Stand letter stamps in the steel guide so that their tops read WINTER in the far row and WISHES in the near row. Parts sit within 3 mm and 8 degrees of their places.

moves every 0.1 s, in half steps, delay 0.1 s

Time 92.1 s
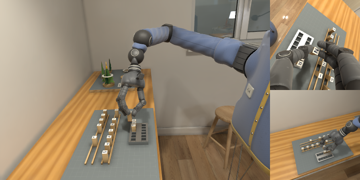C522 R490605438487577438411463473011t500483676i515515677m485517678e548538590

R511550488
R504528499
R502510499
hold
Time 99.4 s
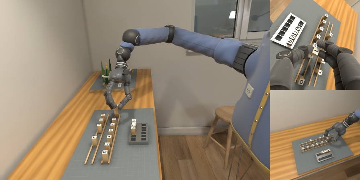C522 R476600451487576437411463474010t500483677i515514678m485517678e551537592

R570526402
R557554421
R534560454
R514548483
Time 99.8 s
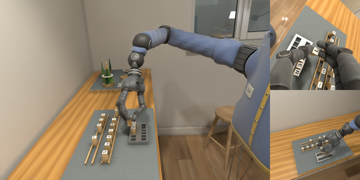C522 R490607432487576436411463474010t500483677i515514678m485517678e543541587

R503528497
R502512499
hold
hold
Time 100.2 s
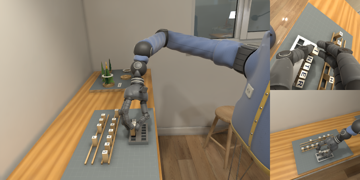C522 R491613431487576436411463474010t500483677i515514678m485517678e543544587

hold
R502500499500496500500
R503500501499492498500
R503502501e506498505
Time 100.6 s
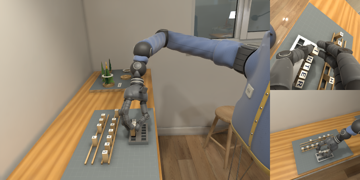C522 R491613432489576435412463471010t500483677i515514678m485517678e543544587

R502502499502496499500e501500504
R502504499e501504502
R501510497e501508502
R501514497e502514506
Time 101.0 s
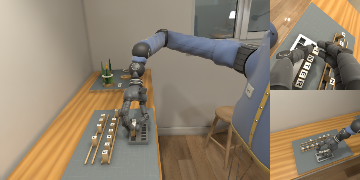C522 R491615432491576436412464469010t500483677i515514678m485517678e542544586

R501514497e502514506
R502512499e504510505
R501508497e504506507
R501504497
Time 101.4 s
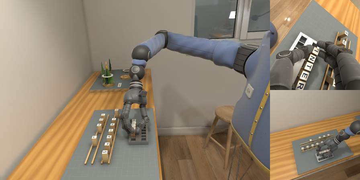C522 R491618432491576436412464469010t500483677i515514678m485517678e542545586

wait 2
Rt500502499m500497499
Rt500501500m500499500
Rt500499500i500501500m500501500
Rt500498500i500503500m500502500
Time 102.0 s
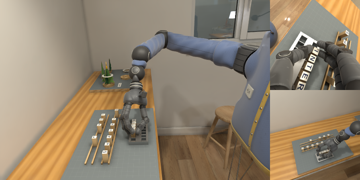C522 R491619432491576436412464469011t500483677i515514678m485518678e542545586

Rt500496500i500504500m500503500
Ri500504500m500504500
Rt500497500i500503500m500502500
R501496497i500503501
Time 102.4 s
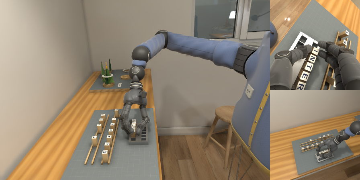C522 R491619432491576436412464469018t500479677i515518677m485521679e542545586

R501476497
R497454499t500498500i500503501m500501500
R474436504500502500500i500503500
R444434507e497466490
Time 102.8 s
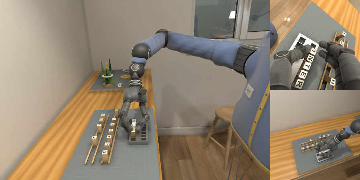C522 R490612432491576436412463470021t500477677i515520678m485521679e542542586

R407464511502504499500
R390502512502506499500
R417528510
R460534506501504502500e489516493
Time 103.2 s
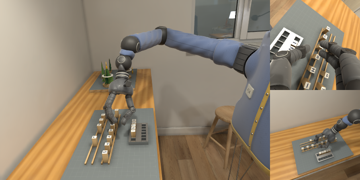C522 R470608435490576436411464472023t500476677i515522678m485522679e537540581

R490522501
R502506499
hold
R501498497
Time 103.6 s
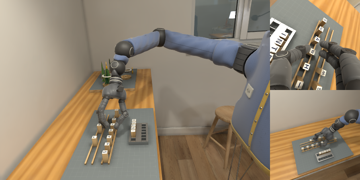C522 R467612435488576437411464473023t500476677i515522678m485522679e537541581

hold
hold
R501508497
R501518497501500502500
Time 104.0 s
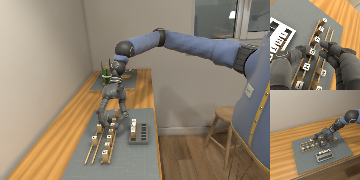C522 R467612435488576437411464473023t500476677i515522678m485522679e536542581

R501524497
R501522497t500503500i500497500m500497500
R502518499t500504499i500497499m500497499
R502510499t500503500i500497500
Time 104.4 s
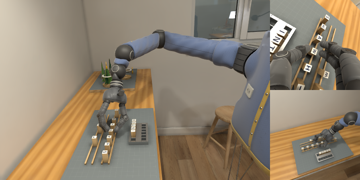C522 R466618435488576437411463473021t500478677i515521678m485521679e536545581

R501504497t500503499i500498499m500497499
Rt500500501i500499500m500499500
Rt500499500
Rt500503500i500497500m500497500
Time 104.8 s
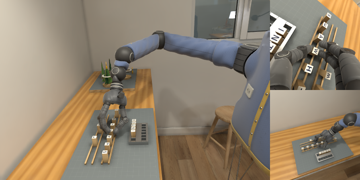C522 R466619435487576437411463473016t500480676i515519678m485518678e536545581

Rt500505500i500496501m500496501
Rm500496500
Rt500501500i500501500m500499500
Rt500502498i500499499m500497498
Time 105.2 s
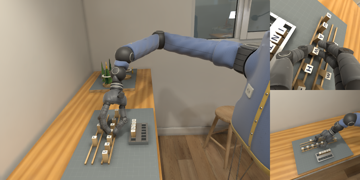C522 R466619435487576437411463473012t500483677i515516679m485517679e536545581

hold
Rt500505498i500497499m500495498
Rm500495499
hold
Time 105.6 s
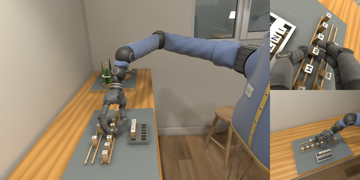C522 R466619435487577437411463473010t500483676i515515677m485517678e536545581

hold
hold
R502482499
R506464498
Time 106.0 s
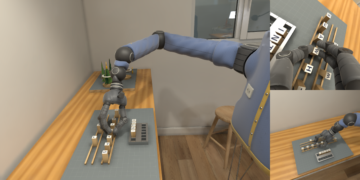C522 R466619435487577437411463473010t500484676i515514677m485517679e536545581

R517442493e509468501
R535430485
R566446471
R591476463
